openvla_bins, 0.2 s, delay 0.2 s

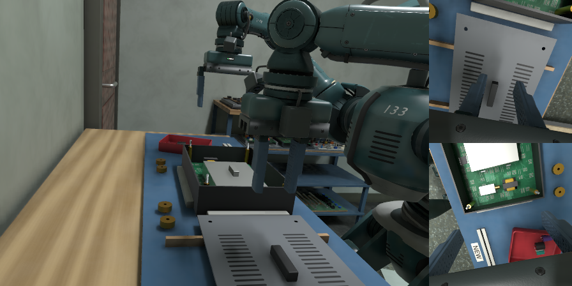R 24 -97 788, -8 98 17, -97 -4 -22, 110. L 85 57 450, -9 97 25, 98 4 21, 38. Base. Camera 272, 10 -96 -24

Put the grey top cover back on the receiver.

128 128 128 128 128 128 255 130 137 116 129 128 129 88 128 128 128
